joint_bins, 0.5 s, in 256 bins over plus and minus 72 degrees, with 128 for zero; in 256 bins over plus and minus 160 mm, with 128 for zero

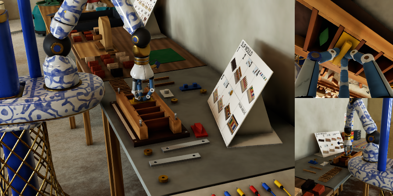R joints -1 25 -30 128 24 37 35, 373 -133 939, -4 6 -100, 14 -99 -7, 8, tips 0 -19 147, 6 6 145, -8 6 144. Torso joints 595. Base. Camera 174 -1885 1638, 12 92 -37, 99 -15 -7

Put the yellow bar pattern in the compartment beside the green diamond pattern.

130 131 130 128 131 125 126 0 128 128 128 129 128 128 128 128 128 128 128 128 128
